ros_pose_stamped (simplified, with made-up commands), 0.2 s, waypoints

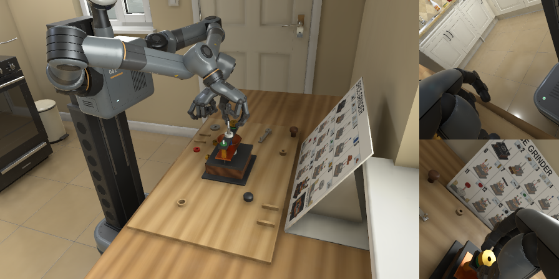R 589 -28 153, 1 -14 -99, 98 19 -1, 18, tips 16 30 123, 25 65 125, 6 64 124, -13 41 57. L 379 119 52, 0 1 -100, 33 94 1, 30, tips 17 -15 108, 27 -78 109, 6 -44 74, -13 -40 66. Base. Camera 1004 -778 610, -48 71 -52, 85 53 -7
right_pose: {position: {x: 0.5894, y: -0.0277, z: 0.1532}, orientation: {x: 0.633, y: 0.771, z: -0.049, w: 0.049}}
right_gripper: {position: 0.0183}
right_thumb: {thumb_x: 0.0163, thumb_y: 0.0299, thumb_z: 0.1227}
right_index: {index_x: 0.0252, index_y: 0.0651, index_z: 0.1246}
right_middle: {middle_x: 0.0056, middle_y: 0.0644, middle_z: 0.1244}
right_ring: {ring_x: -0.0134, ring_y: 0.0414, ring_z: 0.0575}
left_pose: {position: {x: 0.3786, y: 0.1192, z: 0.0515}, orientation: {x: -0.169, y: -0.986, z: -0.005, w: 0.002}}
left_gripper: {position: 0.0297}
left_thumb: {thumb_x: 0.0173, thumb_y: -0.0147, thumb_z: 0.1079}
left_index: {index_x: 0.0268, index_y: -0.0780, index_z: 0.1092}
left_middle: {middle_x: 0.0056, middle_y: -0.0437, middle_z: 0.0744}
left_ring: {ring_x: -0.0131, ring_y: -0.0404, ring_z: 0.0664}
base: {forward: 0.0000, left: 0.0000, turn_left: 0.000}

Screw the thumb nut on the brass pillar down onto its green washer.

right_pose: {position: {x: 0.5928, y: -0.0256, z: 0.1532}, orientation: {x: 0.801, y: 0.594, z: -0.032, w: 0.060}}
right_gripper: {position: 0.0033}
right_thumb: {thumb_x: 0.0183, thumb_y: 0.0414, thumb_z: 0.1198}
right_index: {index_x: 0.0242, index_y: 0.0576, index_z: 0.1226}
right_middle: {middle_x: 0.0056, middle_y: 0.0573, middle_z: 0.1211}
right_ring: {ring_x: -0.0133, ring_y: 0.0415, ring_z: 0.0570}
left_pose: {position: {x: 0.3785, y: 0.1196, z: 0.0519}, orientation: {x: -0.169, y: -0.986, z: -0.004, w: 0.002}}
left_gripper: {position: 0.0300}
left_thumb: {thumb_x: 0.0173, thumb_y: -0.0142, thumb_z: 0.1084}
left_index: {index_x: 0.0265, index_y: -0.0781, index_z: 0.1091}
left_middle: {middle_x: 0.0056, middle_y: -0.0437, middle_z: 0.0745}
left_ring: {ring_x: -0.0133, ring_y: -0.0403, ring_z: 0.0662}
base: {forward: 0.0000, left: 0.0000, turn_left: 0.001}
